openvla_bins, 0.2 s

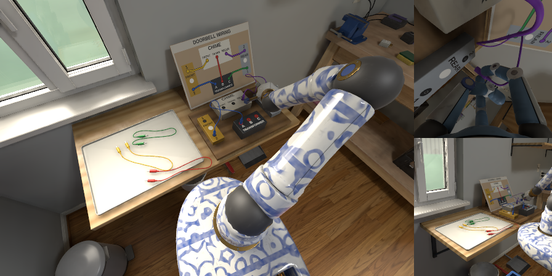R 275 -235 873, 17 -42 89, 13 -89 -45, 17, tips 0 28 101, 10 -1 139, -11 -1 139. Base. Camera 1539, 0 -55 -84

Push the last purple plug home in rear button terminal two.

128 129 130 128 128 127 4 128 128 128 128 128 128 128 128 128 128 128 128
